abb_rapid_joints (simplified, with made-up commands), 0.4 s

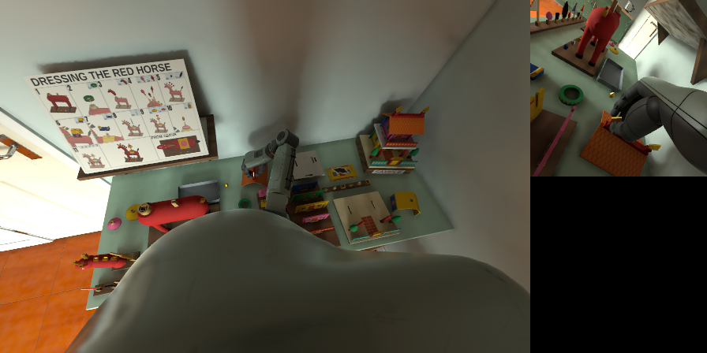R joints 30 22 74 42 -103 -95, 567 -129 84, 3 8 -100, 31 95 8, 10, tips 20 42 148, 31 70 150, 8 71 150, -13 50 70. Torso joints 675. Base. Head -19 60. Camera 93 -22 910, 47 -16 -87, -33 -95 0
MoveAbsJ [30.3,22.4,74.4,42.0,-102.8,-94.6], v10, fine, tool0;
g_MoveTo 9.7;
Set_thumb [19.6,41.7,148.4];
Set_index [30.6,70.2,149.6];
Set_middle [8.3,70.7,149.5];
Set_ring [-13.3,49.8,69.7];
Set_torso [674.7];
Set_base [0.0,0.0,0.0];
Set_head [-19.1,60.4];

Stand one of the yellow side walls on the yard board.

MoveAbsJ [30.4,22.4,77.4,42.5,-105.1,-92.5], v50, fine, tool0;
g_MoveTo 13.2;
Set_thumb [19.6,40.0,148.5];
Set_index [30.6,71.6,149.6];
Set_middle [8.3,72.5,149.6];
Set_ring [-13.3,48.3,78.3];
Set_base [0.2,0.0,0.0];
